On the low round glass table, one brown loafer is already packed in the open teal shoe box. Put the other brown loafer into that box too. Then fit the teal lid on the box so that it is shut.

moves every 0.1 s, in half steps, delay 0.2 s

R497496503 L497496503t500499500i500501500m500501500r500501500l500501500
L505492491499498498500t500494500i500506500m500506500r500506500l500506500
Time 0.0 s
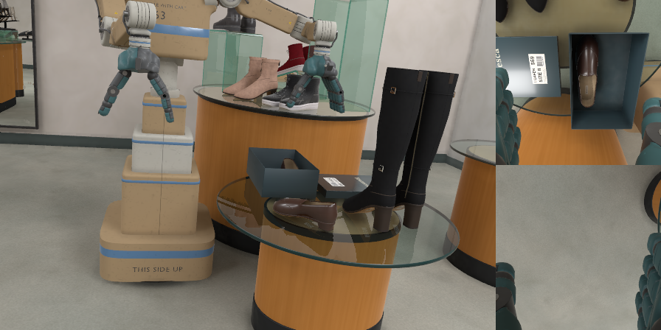C515 R424557569500600500598500519156t500404681i543593684m514593684r486593684l457593684e385504642 L569551665500600501402500481157t500597680i543407683m514407683r486407683l457407683e558481747

L516488471497492497500t500488500i500512500m500512500r500512500l500512500
L529484452496488491500t500488500i500512500m500512500r500512500l500512500
L538480437494488485500t500489500i500511500m500511500r500511500l500511500
L540476432495486483500t500490499i500511500m500511500r500511500l500511500
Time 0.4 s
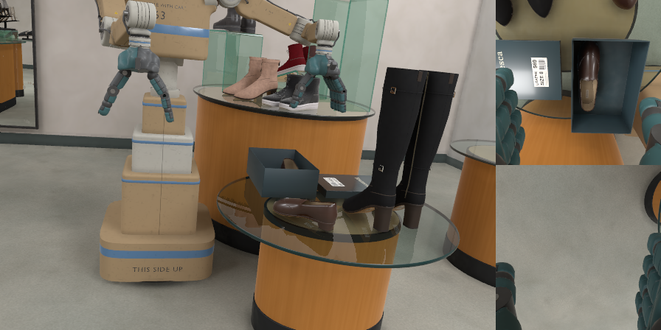C515 R424557570500600500598500519156t500404681i543593684m514593684r486593684l457593684e385504642 L572549660502600499403502477149t500589681i543415684m514415684r486415684l457415684e558483744

L542472431496484480500t500490500i500511500m500511500r500511500l500511500
L541472434499484483500t500490500i500511500m500511500r500511500l500511500
L535474441502486486500t500490500i500511500m500511500r500511500l500511500
L524478450502488490500t500490500i500511500m500511500r500511500l500511500
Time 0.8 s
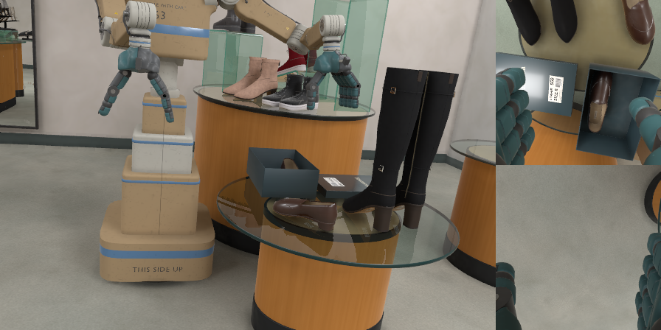C515 R425557569500600500598500519156t500404681i543593684m514593684r486593684l457593684e385504642 L581546647512599497406511468127t500579681i543426684m514426684r486426684l457426684e555492729

L516482462501490493500t500490500i500511500m500511500r500511500l500511500
L508488479502492495500t500490500i500511500m500511500r500511500l500511500
L501492493t500490500i500511500m500511500r500511500l500511500
Lt500490500i500511500m500511500r500511500l500511500
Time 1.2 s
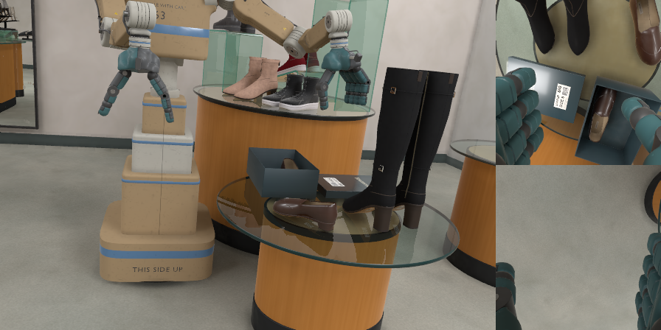C515 R424557569500600500598500519156t500404681i543593684m514593684r486593684l457593684e385504642 L587542634519598501411518458102t500568681i543441684m514441684r486441684l457441684e550495713

Lt500490500i500512500m500512500r500512500l500512500
Lt500490500i500512500m500512500r500512500l500512500
Lt500490500i500512500m500512500r500512500l500512500
Lt500489500i500513500m500513500r500513500l500513500
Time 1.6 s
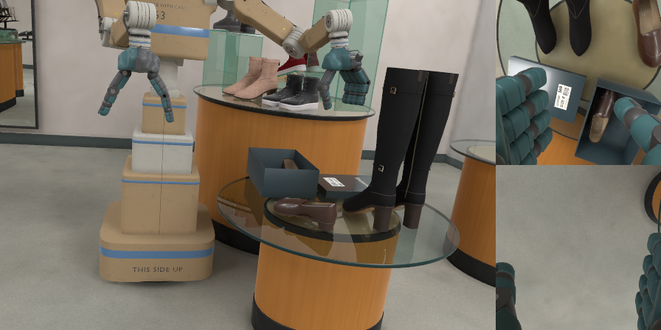C515 R424557570500600500598500519156t500404681i543593684m514593684r486593684l457593684e385504642 L588541634520598501411519457082t500559681i543452684m514452684r486452684l457452684e549495710

L497492503t500489499i500513499m500513499r500513499l500513499
L498490505t500488499i500506499m500506499r500506499l500506499
Lt500488500i500505500m500505500r500505500l500505500
Lt500488500
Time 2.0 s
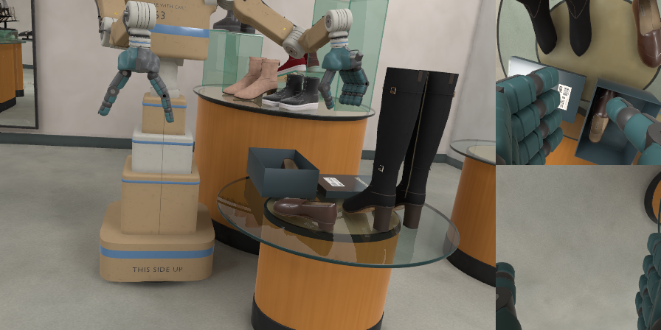C515 R424557570500600500598500519156t500404681i543593684m514593684r486593684l457593684e385504642 L588541634520598501411519457053t500547681i543468684m514468684r486468684l457468684e550495710

Lt500492500i500499500m500499500r500499500l500499500
Lt500495498i500503499m500503499r500503499l500503499
R497498503 L496498502t500498500i500501500m500501500r500501500l500501500
R497506503e503496492 L496504502t500498500i500501500m500501500r500501500l500501500e494512487
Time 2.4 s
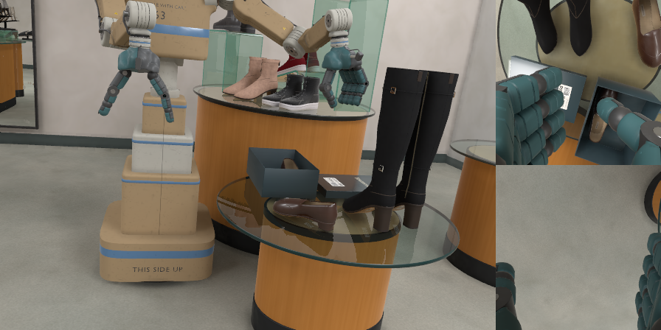C515 R425557570500600500598500519156t500404681i543593684m514593684r486593684l457593684e385504642 L588541634520598501411519457041t500537681i543470684m514470684r486470684l457470684e550495711

R497516503e503508492 L499514503t500491498i500503499m500503499r500503499l500503499e494522487
R497526503e505520491 L499524503t500483495i500506498m500506498r500506498l500506498e497530488
R498532501e505528491 L498530501t500497500i500500501m500500501r500500501l500500501e497538488
R497540503e505534491 L496538502t500498500i500501500m500501500r500501500l500501500e497546488
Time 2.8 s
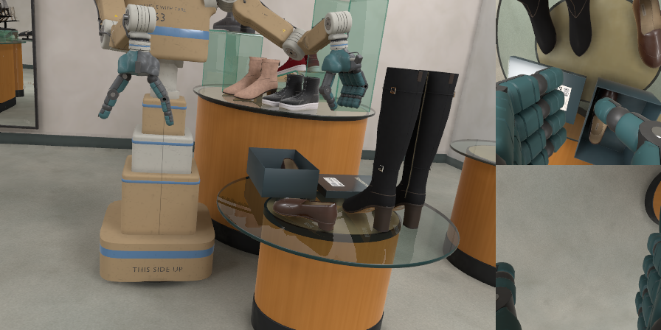C515 R424559570500600500598500519156t500404681i543593684m514593684r486593684l457593684e385506642 L588543634520598501411519457037t500534680i543472683m514472683r486472683l457472683e550497711

R497546503e504536494 L497546503t500505502i500497501m500497501r500497501l500497501e495548489
R497546503e504534494 L497546503e495548489
R497540503e503532492 L497538503e497544488
R497536503e505532491 L499534503e497542488
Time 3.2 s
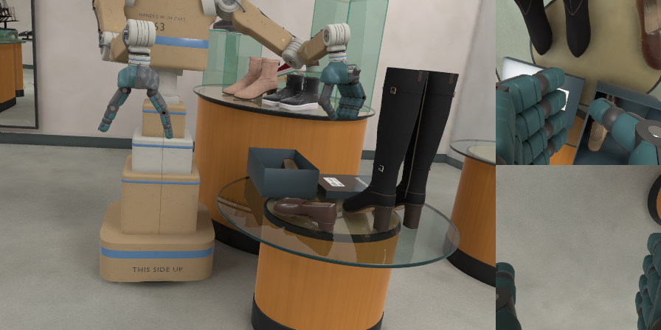C515 R424570570500600501598500519156t500404681i543593684m514593684r486593684l457593684e385516642 L588554634520598501411519458029t500528679i543474683m514474683r486474683l457474683e550506711

R497536503e505532491 L499536503t500502501e497542488
R498534501e504532489 L497536503e497542488
R498534501e504532489 L497532503e500540489
R497536503e504534489 L497534503e499542487
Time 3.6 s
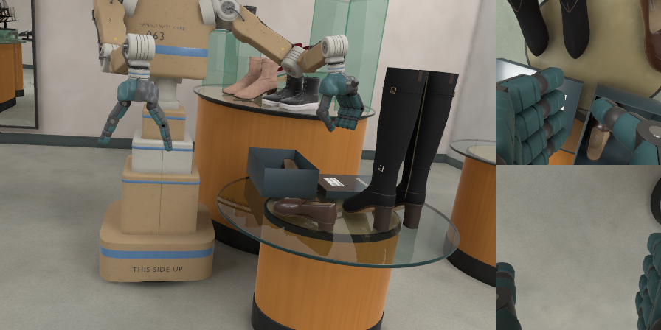C515 R424579570500600501598500519156t500404681i543593684m514593684r486593684l457593684e385526642 L588563634520598501411519457032t500531680i543473683m514473683r486473683l457473683e551515711

R497536503e503536492 L499534503e499542487
R497534503e504534489 L499532503e499542487
R499536503e504534489 L499534503e499542487
R498536501e504534489 L497536503e500542489
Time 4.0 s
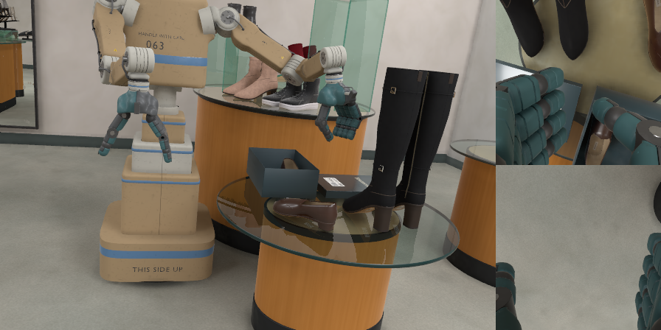C515 R424588570500600501598500519156t500404681i543593684m514593684r486593684l457593684e385536642 L588572634520598501411519457033t500531680i543473683m514473683r486473683l457473683e551523712

R499534503e504536489 L496534502e500542489
R497534503e504536489 L498532501e499542487
R497538503e502536490 L499534503e500542489
R496536502e504536489 L499534503e500542489
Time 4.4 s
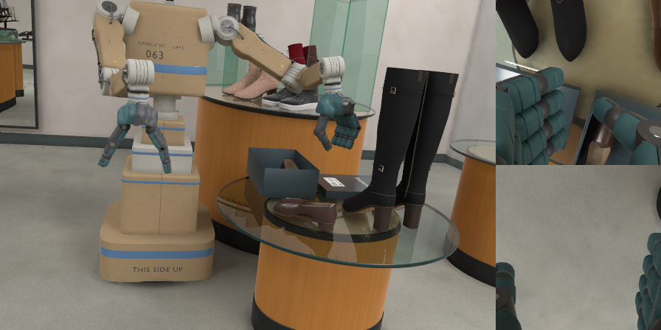C515 R425596570500600500598500519156t500404681i543593684m514593684r486593684l457593684e386546641 L588580634520598501411519458033t500531680i543473683m514473683r486473683l457473683e553531712

R498534501500500500500e504536489 L497534503e500542489
R499534503e504538489 L496534502e500542489
R499536503e504540489 L499534503e502542490
R499536503e502542490 L499534503e502542490
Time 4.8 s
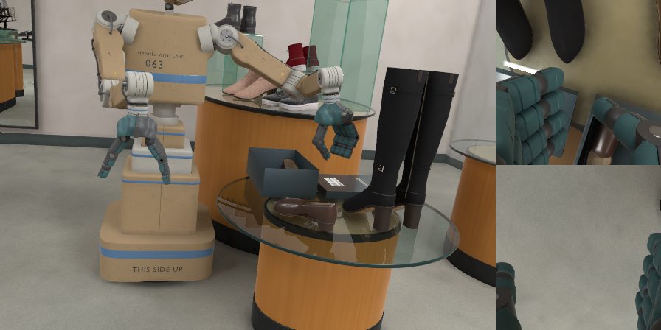C515 R424605570500600501598500519156t500404681i543593684m514593684r486593684l457593684e386556641 L587589634520598501411519458033t500531680i543473683m514473683r486473683l457473683e554539713

R497536503e502542490 L499534503e502542490
R498530501e502540490 L499530503e502538490
R498522501e503538488 L499520503e505532491
R498512501e504524489 L498510501e502524490
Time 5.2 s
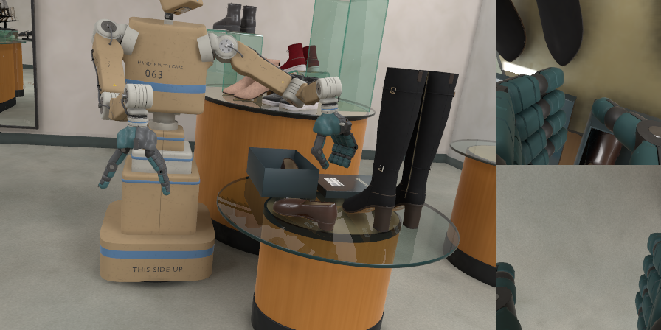C515 R424614570500600501598500519156t500404681i543593684m514593684r486593684l457593684e386567640 L588598634520598501411519458033t500531680i543473683m514473683r486473683l457473683e556546713

hold
hold
hold
R499500503
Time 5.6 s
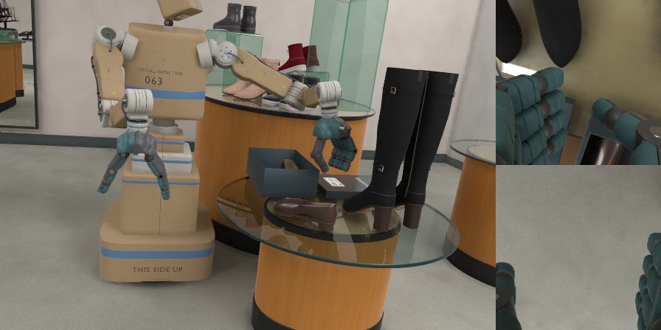C515 R424616569500600500598500519156t500404681i543593684m514593684r486593684l457593684e386574639 L588600634520598501411519458033t500531680i543473683m514473683r486473683l457473683e557549714

hold
L496496502
L485494487493498503500
L469490465486494508500
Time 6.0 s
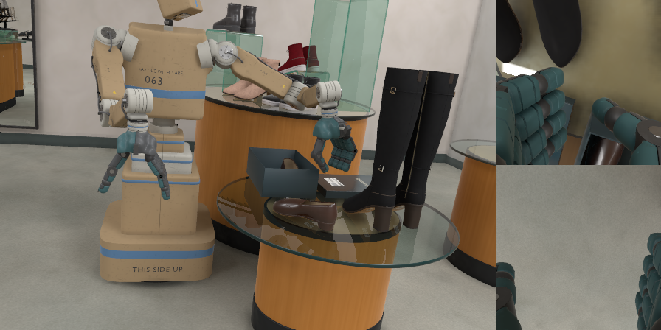C515 R424617570500600501598500519156t500404681i543593684m514593684r486593684l457593684e386573639 L588601634520598501411519458033t500531680i543473683m514473683r486473683l457473683e557550714

L462494440482488508500
L463504420480482504500
L464510409483478501500
L464508404488478499500
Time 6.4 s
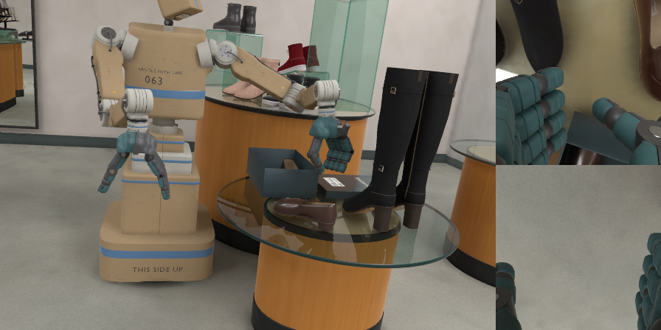C515 R424617570500600501598500519156t500404681i543593684m514593684r486593684l457593684e386573639 L581600624515598492414509450033t500531680i543472683m514472683r486472683l457472683e556551710

L467502405498478496500
L470500408507480495500
L483502422515482495500
L500506445520482496500
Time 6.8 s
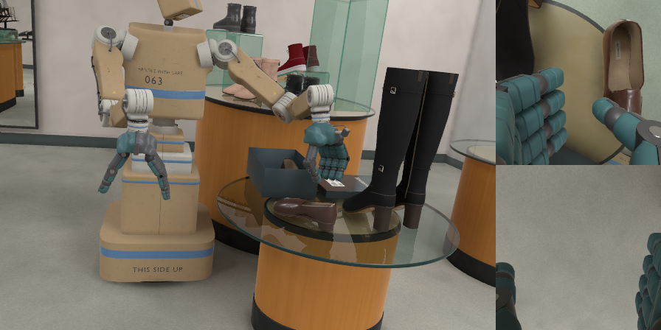C515 R425617570500600501598500519156t500404681i543593684m514593684r486593684l457593684e386573639 L575603603517598490424507436033t500531680i543472683m514472683r486472683l457472683e545560690

L506506469518484496500
L505506487514490496500
L502502499507496497500
hold
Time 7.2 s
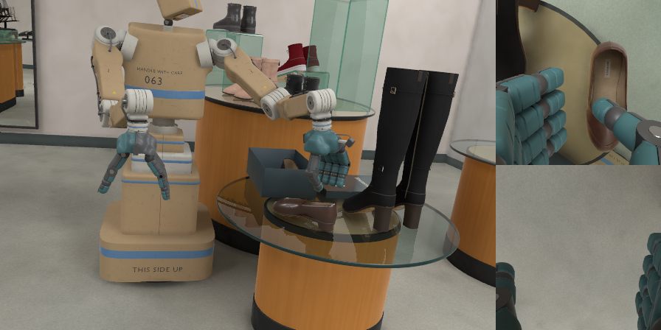C515 R424617570500600501598500519156t500404681i543593684m514593684r486593684l457593684e386573639 L574605592519598506433517428033t500531680i543472683m514472683r486472683l457472683e532553666

L500496504
hold
L497498503
L491512504500498500500
L485532505
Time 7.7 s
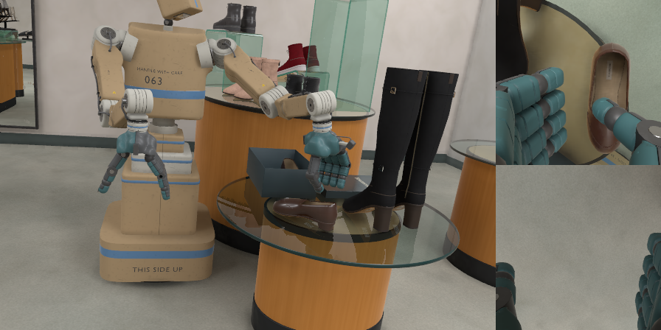C515 R424617570500600501598500519156t500404681i543593684m514593684r486593684l457593684e386573639 L575606591520598508433520428033t500531680i543472683m514472683r486472683l457472683e530551663

L486540504500498500500
L490534502
L495528502
L495528504
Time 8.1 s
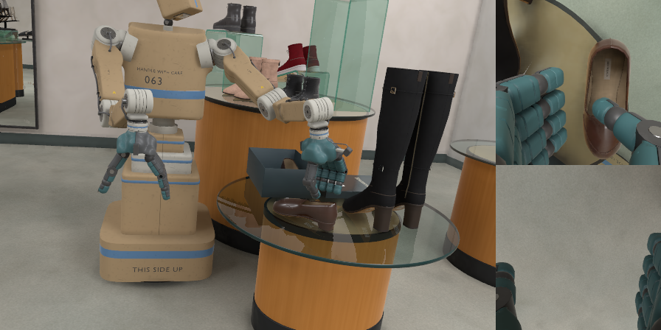C515 R424617570500600501598500519156t500404681i543593684m514593684r486593684l457593684e386573639 L573612591520598509434520427033t500531680i543472683m514472683r486472683l457472683e528554663

L497528503
L497526503
L497516503
hold
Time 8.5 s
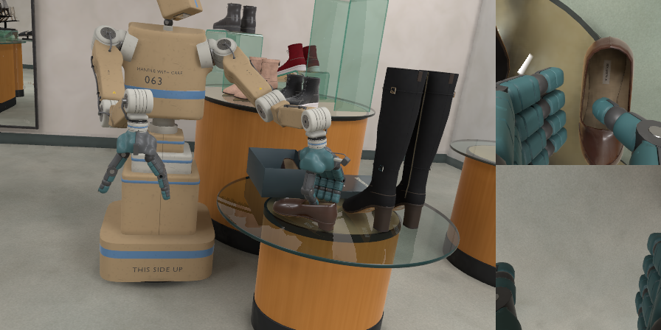C515 R424617570500600501598500519156t500404681i543593684m514593684r486593684l457593684e386573639 L572620591520598509434520427033t500531680i543472683m514472683r486472683l457472683e527556662

hold
hold
Lt500496500i500504500m500504500r500504500l500504500
Lt500495500
Lt500495500i500504500m500504500r500504500l500504500
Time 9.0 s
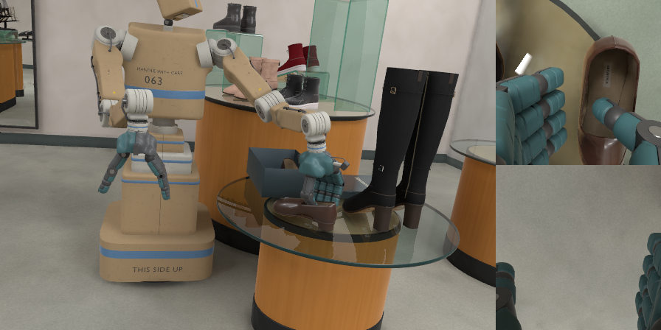C515 R424617570500600501598500519156t500404681i543593684m514593684r486593684l457593684e386573639 L573622591520598508434519427033t500531680i543472683m514472683r486472683l457472683e526556662

Lt500495500i500504500m500504500r500504500l500504500
Lt500495500i500504500m500504500r500504500l500504500
Lt500495500i500504500m500504500r500504500l500504500
Lt500495500i500504500m500504500r500504500l500504500
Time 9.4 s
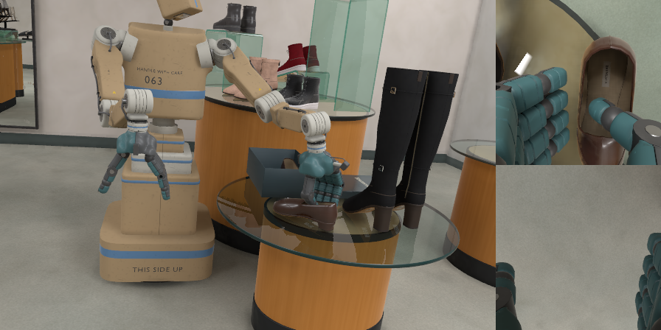C515 R424617570500600501598500519156t500404681i543593684m514593684r486593684l457593684e386573639 L573623591519598508434519427024t500526680i543477683m514477683r486477683l457477683e526556662

Lt500495500i500504500m500504500r500504500l500504500
Lt500495500i500504500m500504500r500504500l500504500
Lt500495500i500504500m500504500r500504500l500504500
Lt500495500i500504500m500504500r500504500l500504500
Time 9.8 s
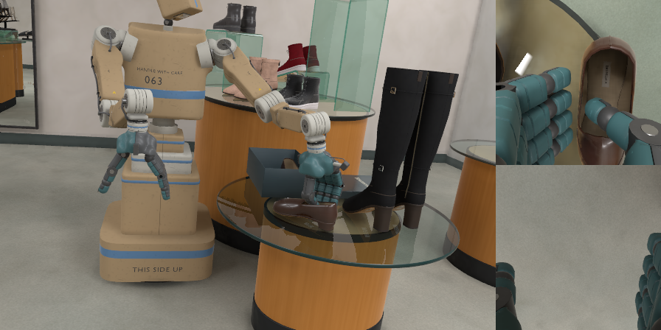C515 R424617570500600501598500519156t500404681i543593684m514593684r486593684l457593684e386573639 L572622591520598508434520427014t500521680i543481683m514481683r486481683l457481683e526556662

Lt500495500i500504500m500504500r500504500l500504500
Lt500495500i500504500m500504500r500504500l500504500
Lt500495500i500504500m500504500r500504500l500504500
Lt500501500i500504500m500504500r500504500l500504500
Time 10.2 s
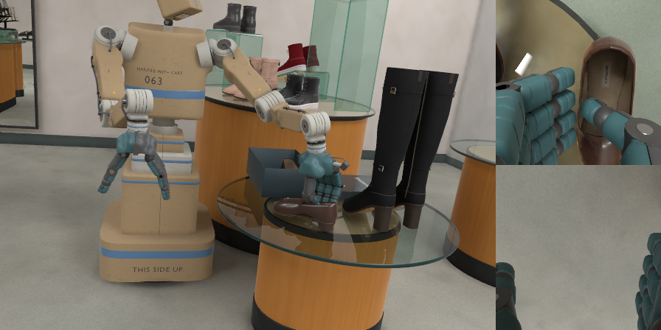C515 R424617570500600501598500519156t500404681i543593684m514593684r486593684l457593684e386573639 L573622591520598508434520427006t500517680i543485683m514485683r486485683l457485683e526556662

Li500504500m500504500r500499500l500504500
Lt500493497i500502499m500502499r500502499l500502499
Lt500483493i500505498m500505498r500504498l500505498
Lt500475488i500508496m500508496r500508496l500508496
hold
Li500509496m500509496r500509496l500509496
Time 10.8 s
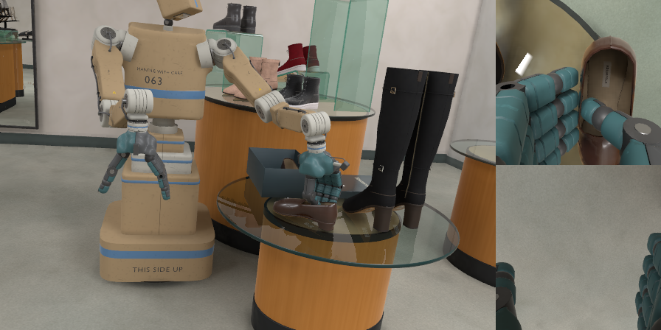C515 R424617570500600501598500519156t500404681i543593684m514593684r486593684l457593684e386573639 L573622591520598508434520427000t500515680i543490683m514490683r486490683l457490683e526556662

hold
hold
L497466503
L498442505
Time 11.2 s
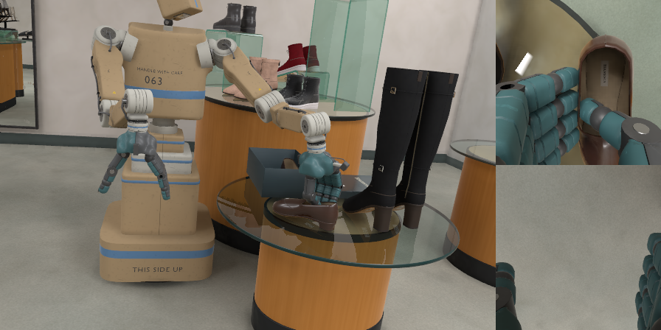C515 R424617570500600501598500519156t500404681i543593684m514593684r486593684l457593684e386573639 L573623591520598509434520427000t500513680i543490683m514490683r486490683l457490683e526556662

L501430517494500501500
L501436532491504504500
L499450542492508506500
L495466544493508505500
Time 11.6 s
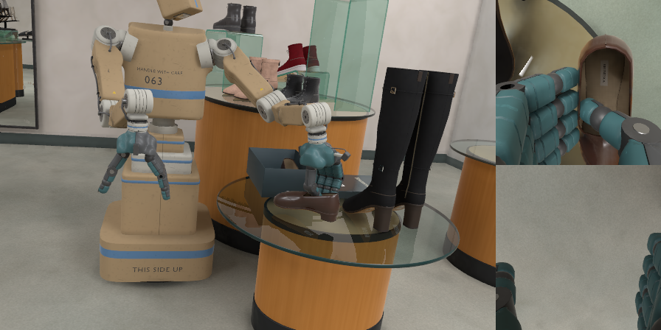C515 R424617570500600501598500519156t500404681i543593684m514593684r486593684l457593684e386573639 L573614592520598507434519427000t500513680i543490683m514490683r486490683l457490683e529557666

L493484529
L496492511499502503500
L498494501
hold
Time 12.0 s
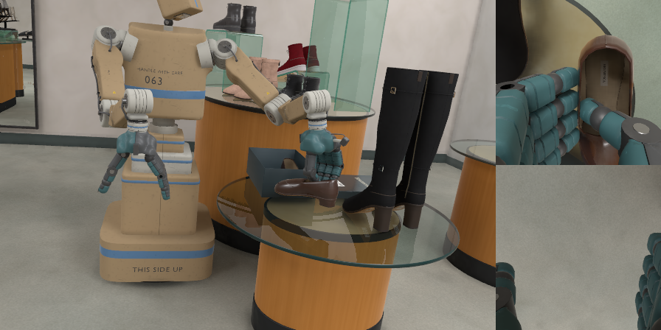C515 R424617570500600501598500519156t500404681i543593684m514593684r486593684l457593684e386573639 L572607600518598501430513430000t500513680i543490683m514490683r486490683l457490683e537560677

L499492503
R497488503e502486495 L499484503e494486487
R498474501497500499500e500472496 L498472501e492474486
R498460501e500454496 L498458501e490458487
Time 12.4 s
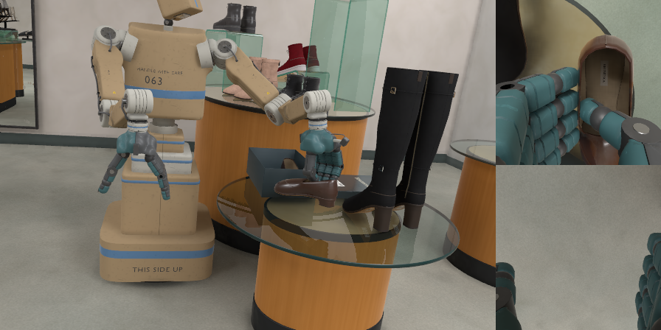C515 R424617570500600501598500519156t500404681i543593684m514593684r486593684l457593684e386573639 L572607600517598501430513430000t500513680i543490683m514490683r486490683l457490683e537560677

R499454503e502442495 L497450503e488450488
R499446503e501438493 L496442502498500501500e490446487
R499448503e501440493 L496446502e489448485
R496454502e501442493 L496454502e487450486
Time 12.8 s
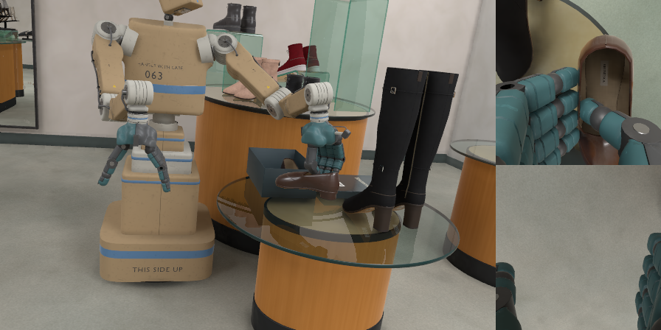C515 R424609569500600499598500519156t500404681i543593684m514593684r486593684l457593684e386566640 L572599600517598501430513430000t500513680i543490683m514490683r486490683l457490683e536553677

R496460502e502442495 L496456502e487450486
R498458501e502442495 L497454503e487448486
R499456503e502442495 L497452503e487448486
R497456503e502442495 L497454503e487448486
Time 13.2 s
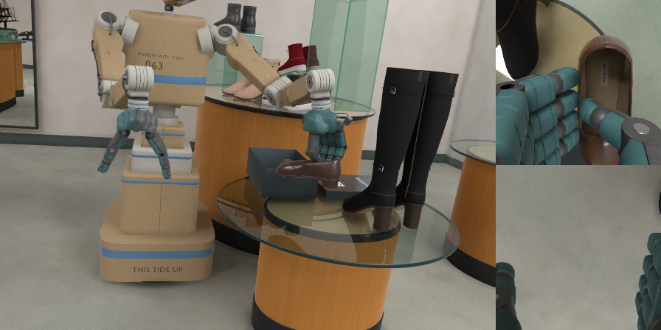C515 R424599569500600500598500519156t500404681i543593684m514593684r486593684l457593684e386555640 L572589600517599500430512430000t500513680i543490683m514490683r486490683l457490683e535542676

R497456503e502442495 L499452503e489446485
R497456503e502442495 L497454503e489446485
R497458503e502440495 L496454502e487446486
R497458503e502438495 L497454503e487444486
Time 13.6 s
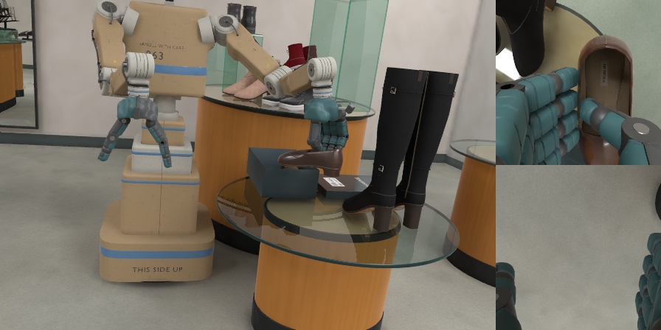C515 R424590569500600500598500519156t500404681i543593684m514593684r486593684l457593684e386544641 L572580600517599500430512430000t500513680i543490683m514490683r486490683l457490683e533532676

R497454503e503438492 L497450503e489444485
R499456503e503440492 L497454503e488444483
R497468503e504442494 L497464503501500502500e486448484
R497482503502500499500e504456494 L497478503e486462484
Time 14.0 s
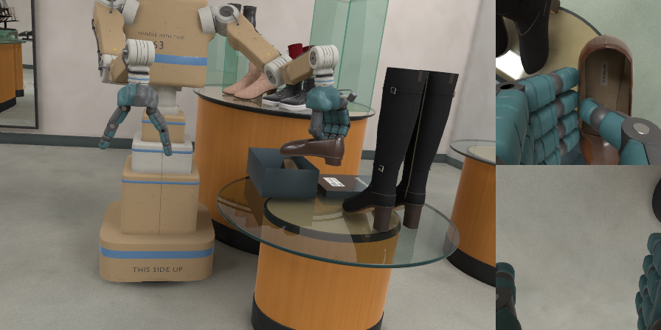C515 R424582569500600500598500519156t500404681i543593684m514593684r486593684l457593684e385533641 L572572600517599500430512430000t500513680i543490683m514490683r486490683l457490683e532522676

Re503474492 Lt500479490
R496496502500500500500
hold
hold
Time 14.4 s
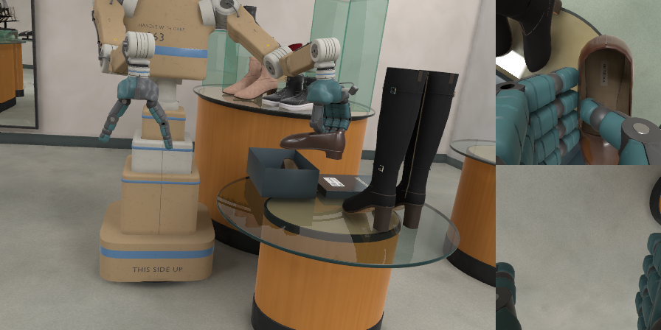C515 R424577570500600501598500519156t500404681i543593684m514593684r486593684l457593684e385526642 L572567600516599501430512430000t500513680i543490683m514490683r486490683l457490683e531515676

hold
L489502529498506505500
L480514555496512511500
L475524577495518513500
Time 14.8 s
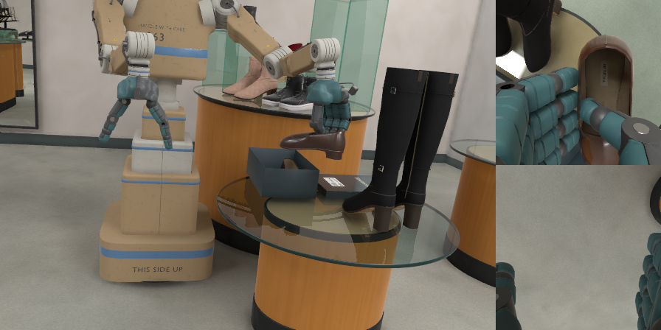C515 R424577569500600500598500519156t500404681i543593684m514593684r486593684l457593684e385526642 L572567600517599501430512430000t500513680i543490683m514490683r486490683l457490683e531515676

L468524586495522513500
R497496503 L464526592497522512500
L462526591500522509500
L460524592501524508500
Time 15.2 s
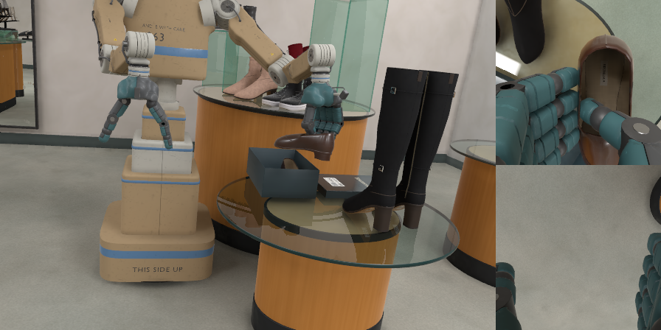C515 R424577570500600500598500519156t500404681i543593684m514593684r486593684l457593684e385526642 L567573614509600496421505439000t500513680i543490683m514490683r486490683l457490683e538525695

L460522592503526507500
L460518592506526504500
L458516593508524503500
L458516593510524502500
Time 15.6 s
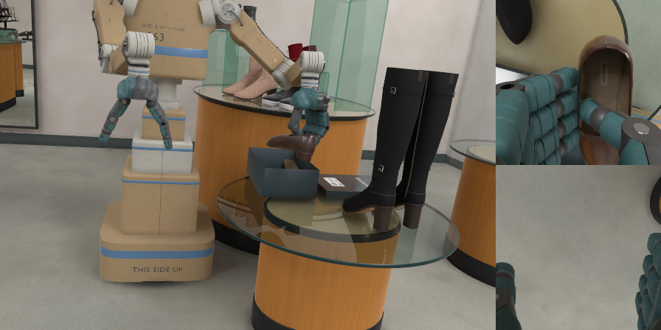C515 R424577570500600501598500519156t500404681i543593684m514593684r486593684l457593684e385526642 L558579634504600495411501455000t500513680i543490683m514490683r486490683l457490683e543529718

L463516593512524501500
L466516585513522501500
L470516577513516501500
L477514563513512501500
